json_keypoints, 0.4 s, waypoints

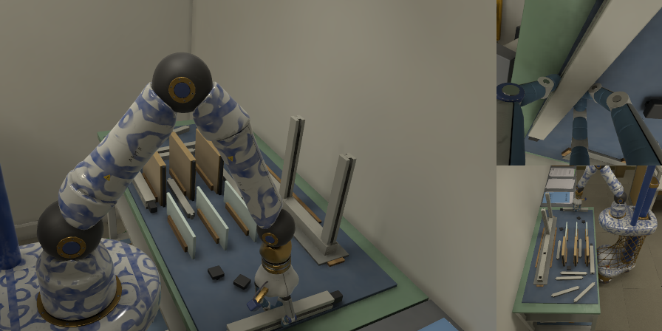R 449 -139 32, 15 0 -99, 1 100 0, 15, tips 0 -33 146, 4 5 146, -6 5 147. Base. Camera 6 -690 818, 44 74 -51, 88 -46 9
{"arm": {"points": [430.0, -139.5, 150.1, 448.3, -157.1, 31.5, 448.8, -121.9, 31.6], "thumb": [0.0, -33.1, 146.4], "index": [4.4, 4.5, 146.2], "middle": [-5.8, 4.5, 146.5]}, "base": [0.0, 0.0, 0.000]}

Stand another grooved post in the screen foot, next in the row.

{"arm": {"points": [430.2, -137.5, 172.6, 448.4, -163.0, 54.2, 449.0, -114.1, 53.9], "thumb": [0.0, 1.0, 130.2], "index": [-28.7, -16.9, 110.1], "middle": [29.2, -16.5, 109.5]}, "base": [-0.2, -0.2, 0.000]}
